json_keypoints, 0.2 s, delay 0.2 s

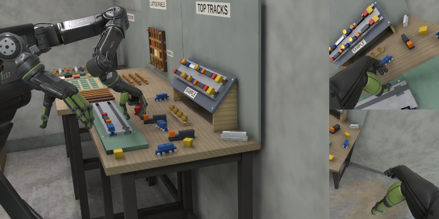R 501 -320 205, 0 1 -100, 96 29 0, 96, tips 15 -12 123, 21 106 124, 4 106 125, -13 107 122, -28 104 102. L 452 174 71, 2 2 -100, -76 -65 -2, 32, tips 15 -24 125, 24 -70 125, 6 -70 125, -10 -40 66, -21 -39 59. Base. Camera 1094 -1170 516, -35 89 -28, 94 35 -6
{"right": {"points": [501.6, -320.4, 324.6, 446.0, -336.7, 204.6, 556.9, -302.7, 204.7], "thumb": [15.0, -12.0, 123.1], "index": [21.1, 105.6, 124.2], "middle": [4.0, 106.3, 125.3], "ring": [-12.5, 106.7, 121.6], "little": [-28.1, 104.4, 102.2]}, "left": {"points": [449.3, 171.7, 191.0, 431.8, 156.9, 70.4, 471.2, 190.4, 71.7], "thumb": [14.9, -23.6, 124.5], "index": [24.1, -70.3, 125.2], "middle": [6.3, -70.3, 125.2], "ring": [-9.7, -40.1, 65.8], "little": [-21.1, -38.7, 59.4]}, "base": [0.0, 0.0, 0.000]}

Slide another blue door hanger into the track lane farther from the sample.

{"right": {"points": [501.6, -320.7, 325.1, 446.0, -336.9, 205.1, 556.9, -302.9, 205.1]}, "left": {"points": [523.9, 228.1, 182.6, 508.1, 212.0, 61.9, 544.5, 249.0, 63.4], "thumb": [15.0, -23.4, 124.5], "index": [24.1, -70.4, 125.2], "middle": [6.3, -70.1, 125.3], "ring": [-9.8, -40.0, 65.3], "little": [-20.6, -38.8, 59.5]}, "base": [0.1, 0.1, 0.000]}
